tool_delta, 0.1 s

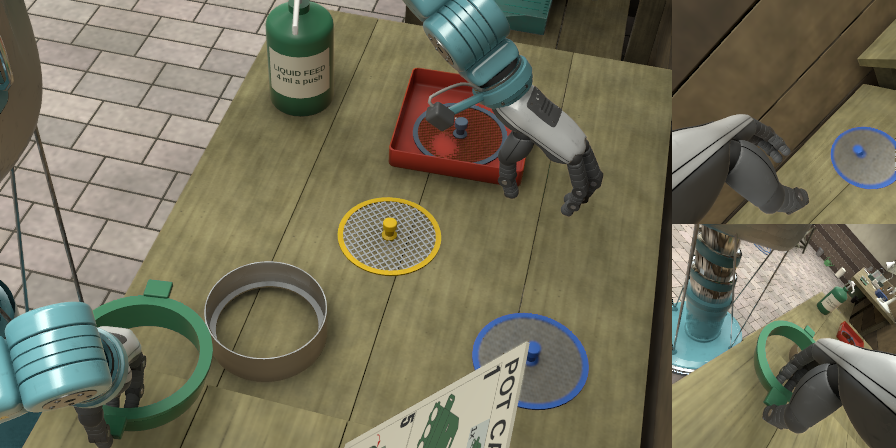R -213 827 500, -3 99 -16, 14 16 98, 28, tips 15 23 124, 22 66 126, 4 67 125. L 233 806 776, 3 100 -1, -93 3 36, 50, tips 15 -14 124, 21 -79 126, 4 -79 125. Base. Camera 983, 0 74 67, 100 0 0

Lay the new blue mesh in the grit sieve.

R496518497500500499485t502525493i499483495m501491497 L500500500500500500501t500501500i500500500m500500500 B503487497
